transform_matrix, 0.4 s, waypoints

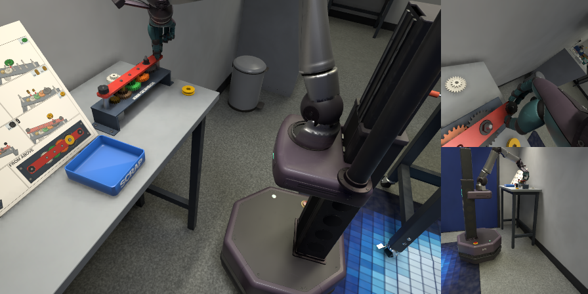R 594 -57 938, 0 0 -100, 38 -92 0, 30, tips 15 23 124, 24 66 126, 6 69 125, -10 40 66, -21 39 59. Base. Camera 229 742 1357, 11 -72 -68, -96 -25 10
matrix: 0.925 0.381 0.003 0.594 0.381 -0.925 -0.002 -0.057 0.002 0.003 -1.000 0.938; gripper: 0.030; thumb: 0.015 0.023 0.124; index: 0.024 0.066 0.126; middle: 0.006 0.069 0.125; ring: -0.010 0.040 0.066; little: -0.021 0.039 0.059
base: 0.000 0.000 0.000

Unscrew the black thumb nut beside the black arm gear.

gripper: 0.018; thumb: 0.015 0.029 0.124; index: 0.024 0.062 0.125; middle: 0.006 0.061 0.125; little: -0.021 0.039 0.060
